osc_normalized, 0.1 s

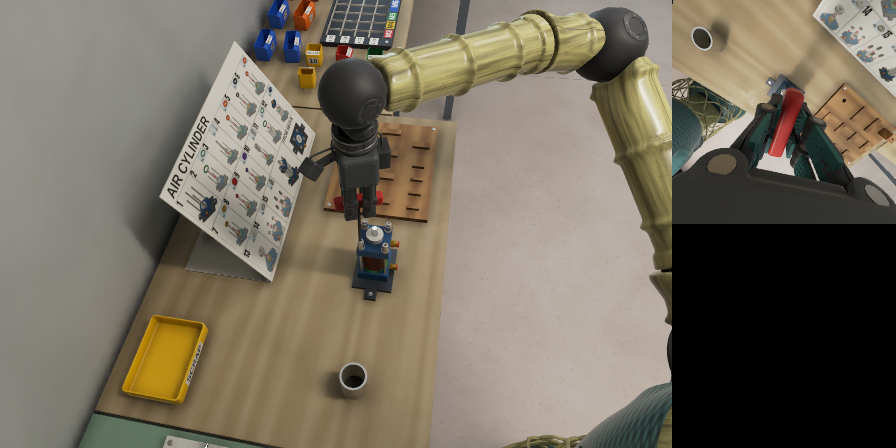R 660 -146 254, -1 0 -100, 62 -78 -1, 16. Base. Camera 403 275 921, 33 -46 -83, -86 -51 -7

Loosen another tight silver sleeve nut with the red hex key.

[0.001, -0.003, 0.009, 0.008, -0.004, -0.238, 1.00, 0.000, 0.000, 0.000]
